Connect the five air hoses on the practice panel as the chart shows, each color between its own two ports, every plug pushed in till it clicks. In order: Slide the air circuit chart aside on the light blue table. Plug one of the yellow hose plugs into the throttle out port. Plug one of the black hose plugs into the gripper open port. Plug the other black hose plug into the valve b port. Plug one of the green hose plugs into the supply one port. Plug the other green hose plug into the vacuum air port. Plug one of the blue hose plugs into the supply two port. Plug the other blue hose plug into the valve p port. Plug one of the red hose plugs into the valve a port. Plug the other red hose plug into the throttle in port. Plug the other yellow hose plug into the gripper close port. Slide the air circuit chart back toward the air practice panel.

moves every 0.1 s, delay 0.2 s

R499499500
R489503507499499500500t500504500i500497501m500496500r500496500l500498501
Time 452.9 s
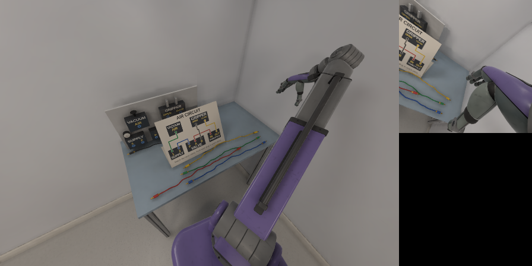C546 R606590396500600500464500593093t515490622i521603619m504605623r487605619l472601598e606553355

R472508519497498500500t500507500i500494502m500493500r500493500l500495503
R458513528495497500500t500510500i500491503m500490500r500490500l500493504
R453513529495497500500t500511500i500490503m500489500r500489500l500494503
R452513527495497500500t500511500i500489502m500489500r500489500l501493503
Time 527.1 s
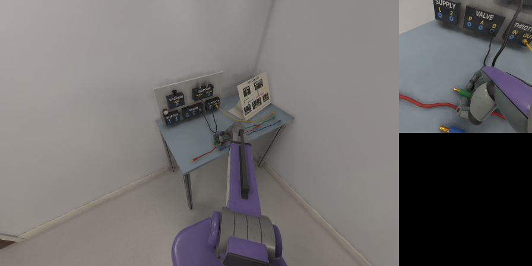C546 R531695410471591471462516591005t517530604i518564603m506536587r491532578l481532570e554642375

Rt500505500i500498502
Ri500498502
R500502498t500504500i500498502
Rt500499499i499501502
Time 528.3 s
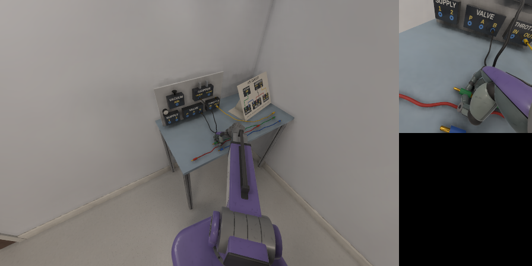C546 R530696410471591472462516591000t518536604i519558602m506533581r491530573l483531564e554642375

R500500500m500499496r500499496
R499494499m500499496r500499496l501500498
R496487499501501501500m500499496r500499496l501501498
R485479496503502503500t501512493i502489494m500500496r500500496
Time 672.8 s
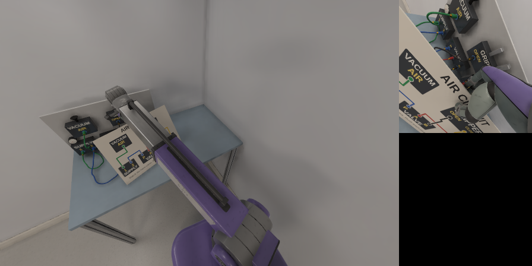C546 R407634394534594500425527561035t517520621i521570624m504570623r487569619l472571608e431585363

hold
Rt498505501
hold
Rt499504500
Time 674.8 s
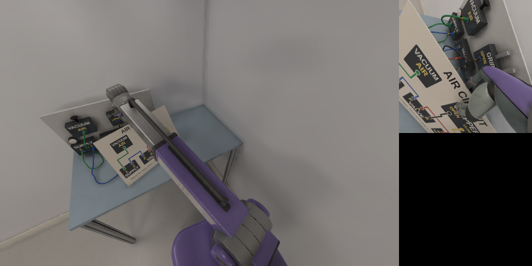C546 R409633391538592500420533549022t515523622i521560622m504559623r487563619l473564608e432583364

R503498498498497499500i501496499m500496500r500496500l500494499
Ri501499500r500496500l500494499
R502499498499499499500i500499500r500496500
R505499493496499495500i500498499r500496500l500499500
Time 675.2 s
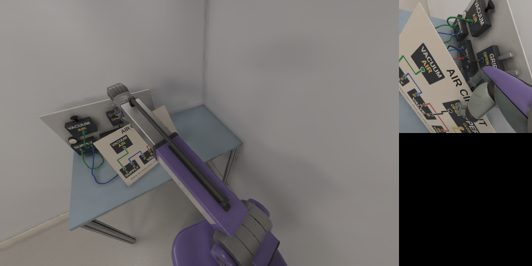C546 R410633391540592500418536544017t515523622i521556621m504553623r487558619l473558608e433583365

R508499486491498490500t500504500i499500500r500496500l500499500
R509499478489497488500t501514497i500495498m501496498r500497500
R508500471489495487500t503528491i499488496m501492496r500494500l500496499
R505501462490494489500t505538482i499480492m501489494
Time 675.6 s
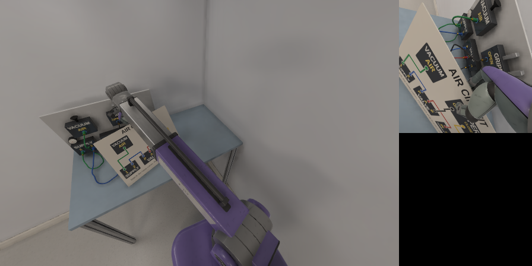C546 R413633387548588493420547538014t515524622i521555621m504552623r487553619l472554607e429582365

R502500457492493491500t504531483i499482492m501490495
R497499456497494496500t504531483i498478489m502487495
R493498459501495501500t504532482i499478488
R494496467504497507500m502488494
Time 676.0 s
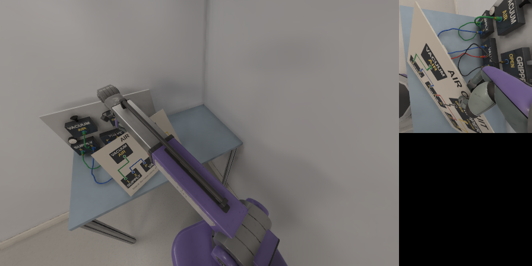C546 R414633374559580488425560527000t517537619i520551620m503547621r487548619l472550606e425583360

R499494476506499510500m502488493
R504492485508501512500t503532481i498477488
R505492491508504512500
R497494497508510511500
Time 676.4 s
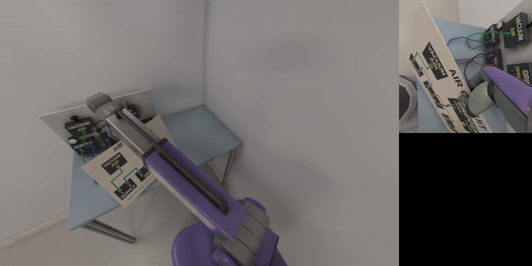C546 R412632361554584495420554526000t517538619i521551620m504547623r487548619l472550606e428582345

R487497502507515508500m502487492
R480497505506519506500
R479496506504520504500
R482496506503519503500
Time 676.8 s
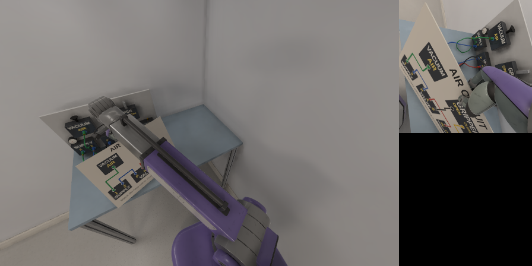C546 R410631359542591499417538541000t517538619i521552620m504547623r487548619l472550606e433582337

R484495505503518502500t502531482m502486491
R486495504502517501500
R487496504501515501500
R490497504500510501500
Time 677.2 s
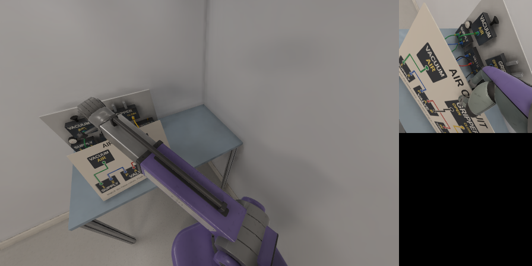C546 R401630361537593493432532566000t517538619i521552620m504547623r487548619l472550606e424581336

R495497504
R499497502500501500500
hold
Rm502484490
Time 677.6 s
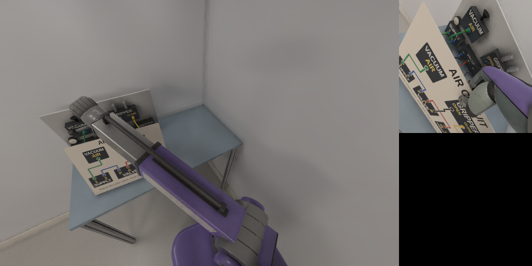C546 R397629363535593488440532573000t517539619i521552620m504548623r487548619l472550606e420580338

hold
hold
R500499501493500497500
R500499502486501494500
R499499503482501492500
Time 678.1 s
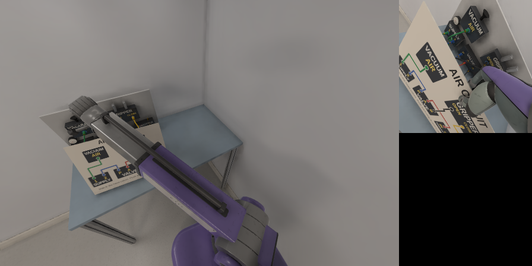C546 R397629363535593488440532573000t517539619i521552620m504548623r487548619l472550606e419580339

R500499503482500492500
R500499503484499493500
R500499502487500494500
hold
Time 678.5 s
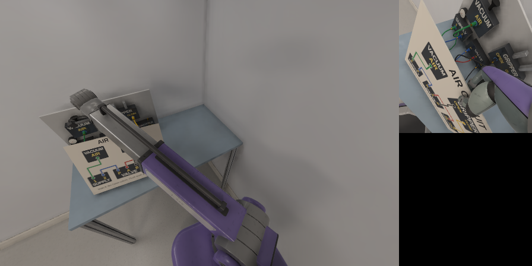C546 R397629363543585469444552565000t517538620i521552620m504547623r487548619l472550606e414579349

R502498500497500499500
R502497499
hold
hold
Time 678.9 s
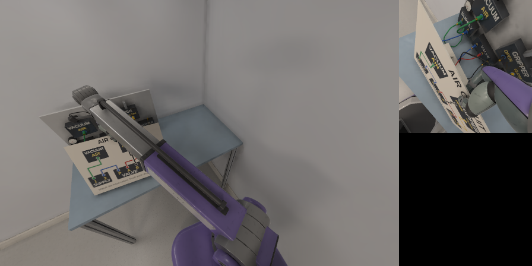C546 R397629363548578460447562558000t517538620i521551620m504546622r487548619l472550606e410579355

hold
Rt500532482i498478489
hold
R501498499
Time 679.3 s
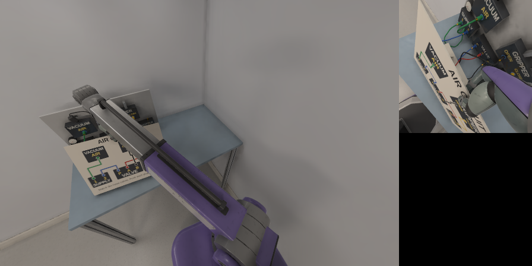C546 R397629363548578460447562558000t517538620i521551620m504546622r487548619l472550606e410579356

hold
hold
hold
R509501493502495501500
R517503487505490503500
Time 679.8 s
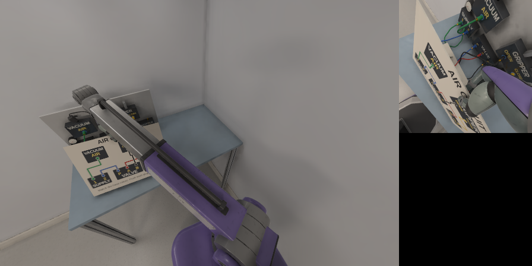C546 R397629363548578460447562558000t517537620i521551620m504546622r487548619l472550606e410579355

R524502485506486504500
R527500488506484504500
R527500493505482503500
R526500496504481503500
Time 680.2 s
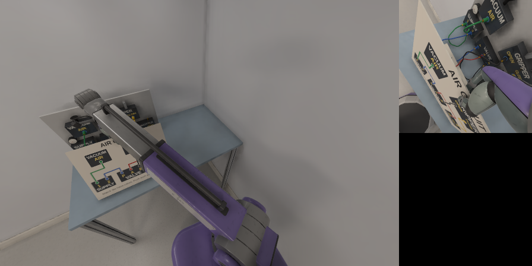C546 R402631360549582470439557555000t517537620i521551620m504546622r487548619l472550606e417580349

R524500498503481503500
R521500500502482502500
R513502503501486501500
R503503507500490500500
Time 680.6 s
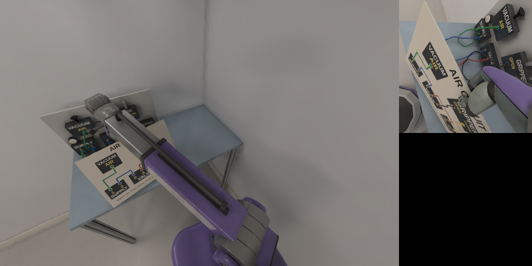C546 R413632358551586490422551538000t517538620i521551620m504546622r487548619l472550606e431582342

R496505510500494500500
R493504513500496500500
R494502522500494501500t499532481i498479489m502485490
R496500532500489500500
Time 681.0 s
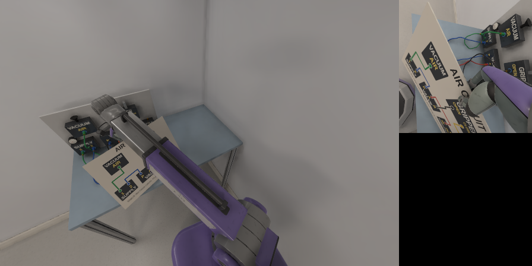C546 R414633361551586497418550528000t517538620i521551620m504546622r487548619l472550606e432583344

R497500537499487498500
R497500534497488495500
R497499525495491491500
R498499516494494487500
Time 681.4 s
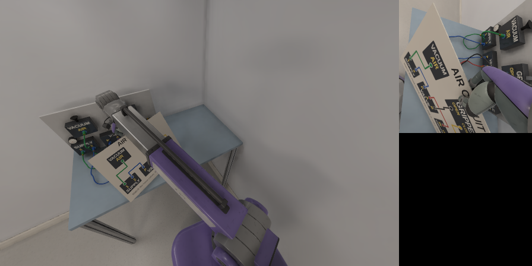C546 R412634373552585503416551518000t517538620i521552620m504547622r487548619l472550606e428584354

R499500508494497486500
R499500504495499488500
R500499501497500493500
hold
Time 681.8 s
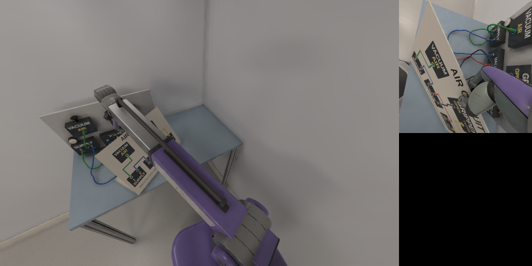C546 R411635380565576501424564505000t517538620i521552620m504546622r487548619l472550606e419584366

R502498499500500499500
hold
hold
R501498500
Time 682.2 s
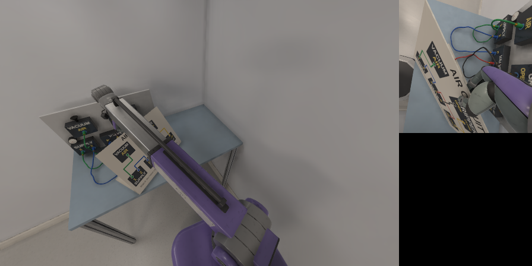C546 R411635381569572499428569504000t517538620i521552620m504546622r487548619l472550606e415585367

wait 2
R500497505502498506500
R500496510505498512500
R503496512507498515500
R506496511507499516500
R510497511506501514500
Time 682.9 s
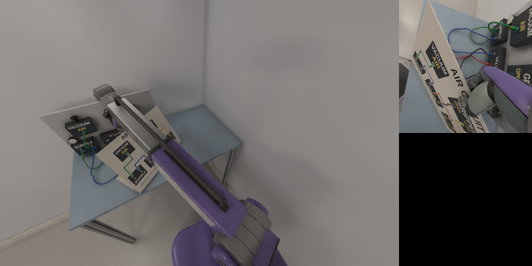C546 R411635383564577503423564505000t517538620i521552620m504546622r487548619l472550606e419584368

R514497512504502511500t498531482m502484489
R515498513502502506500
R515498514501503502500
R513499512501507500500
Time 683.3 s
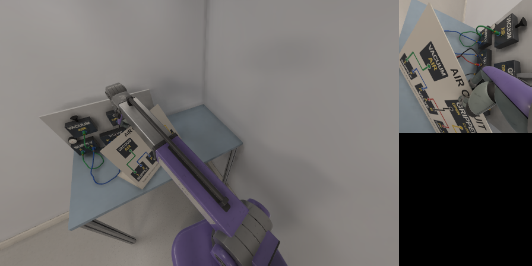C546 R413634388548587509412547510000t516538620i521552620m504547622r487548619l472550606e431583367

R511498508500512500500
R507498505499514499500m502482488
R503498504498514496500
R499499505495512492500
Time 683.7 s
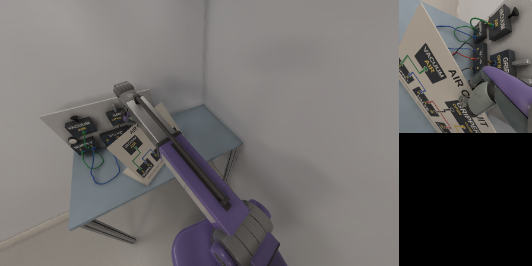C546 R418634392547588505413546518000t515538620i521551620m504548623r487548619l472550606e436583370

R496500505492510488500
R496500504489506486500t500531482i498480490m502481488
R497500502489503487500
R499499501491501489500
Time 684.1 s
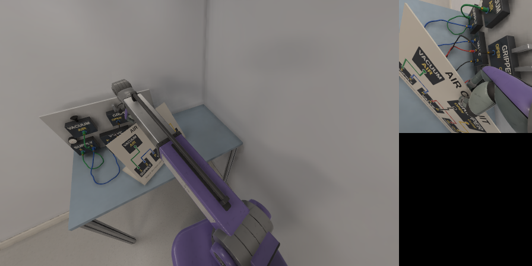C546 R418634394556583491422555529000t515538620i521551620m504548623r487548619l472550606e430583376

R501498500493501491500
Rt500533480i498482491
R501498499498500498500
hold
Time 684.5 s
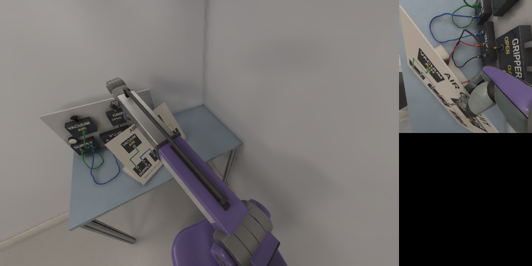C546 R418634394567571480433570523000t515537620i521550620m504547622r487548619l472550606e421585383

R501498500499500500500
R501498500499501500500
hold
hold
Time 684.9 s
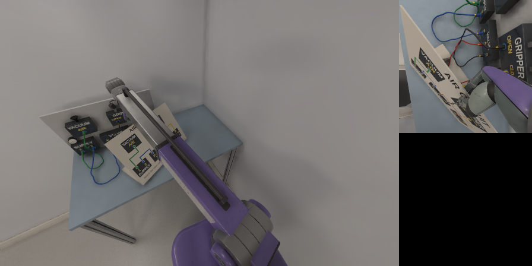C546 R418634394569570479434572522000t515537621i521550620m504547622r487548619l472550606e420585384

R510498490504503503500
R518498480508505506500
R523497472510509507500
R520497470509512508500
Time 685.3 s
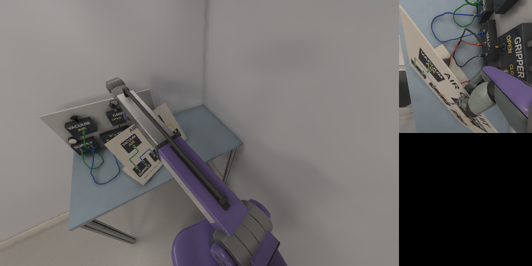C546 R418634393568571479434571524000t515537621i521550620m504547622r487548619l472550606e422584382

R513498466508515508500
R506498463507516507500
R500498460506517504500
R498497458505518503500
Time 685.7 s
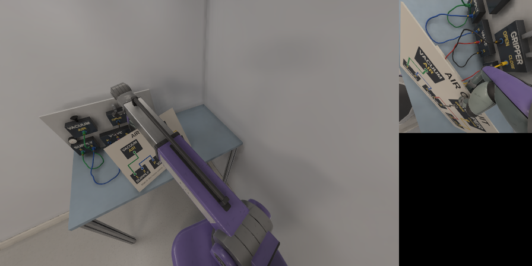C546 R425634381556580479432559543000t515537620i521550620m504547623r487548619l472550606e435584365

R495498458504517502500t502533480i498483491m502481487
R493498462504516502500
R490498471504511502500
R488498481504506502500
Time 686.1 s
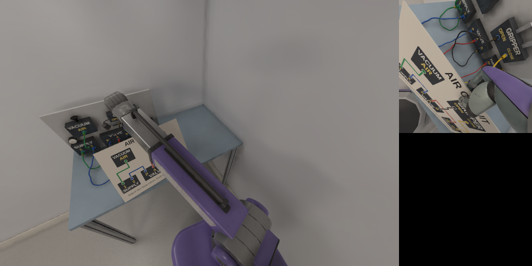C546 R424634365546585474442551563000t515537620i521550620m504548623r487548619l472550606e438584347

R489498490504502502500
R491498497504500502500
R490498505504498502500i498483492m502480487
R486498514504496502500
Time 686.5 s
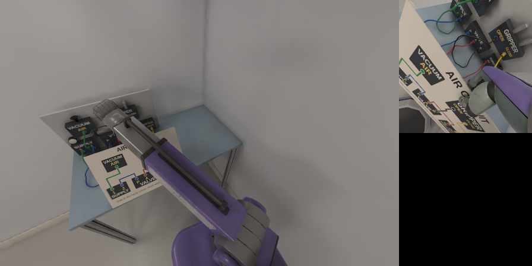C546 R419634356542587475448546572000t515538620i522550620m504548623r487548619l472550606e435584337

R480498524503493502500t502532481m502479486r502494497
R476498531501492501500
R474499533497492499500
R475500530493493497500
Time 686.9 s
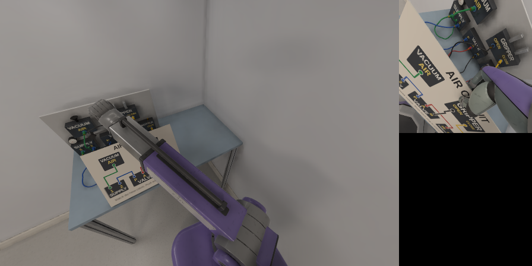C546 R411634363541589482441541570000t515538620i521550620m504548623r488548619l472550606e428584343

R480500524489495494500
R487500517486497492500t503533480r500496498
R494502510485499492500
R498503505485500492500
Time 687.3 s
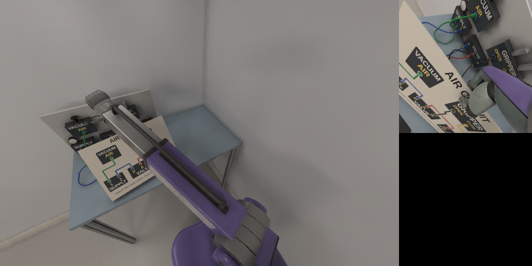C546 R403634373547585478438550560000t515537620i521549619m504547623r489547619l472550606e418583356

R501502502490501495500i499485493r500499500
hold
R502501499
hold
